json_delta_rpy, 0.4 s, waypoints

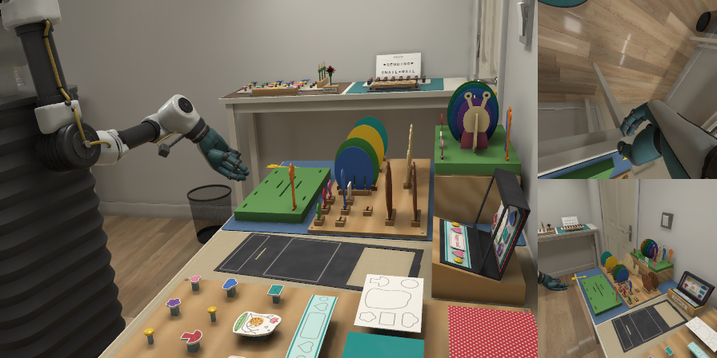R 346 -418 2, 7 -91 -41, 56 37 -74, 16, tips 15 31 124, 24 62 125, 6 62 125, -10 40 66, -21 40 60. Base. Camera -705 -1066 383, 83 45 -31, 45 -89 -9

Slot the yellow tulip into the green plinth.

{"arm": {"position": {"x": 45.9, "y": 15.2, "z": 2.4}, "rotation": {"roll": -16.4, "pitch": 20.3, "yaw": 3.8}, "thumb": {"thumb_x": 0.0, "thumb_y": -0.2, "thumb_z": -0.2}, "index": {"index_x": 0.1, "index_y": -0.3, "index_z": -0.3}, "middle": {"middle_x": 0.0, "middle_y": -0.5, "middle_z": -0.7}, "ring": {"ring_x": 0.0, "ring_y": 0.0, "ring_z": 0.3}, "little": {"little_x": 0.4, "little_y": 0.2, "little_z": 0.1}}}
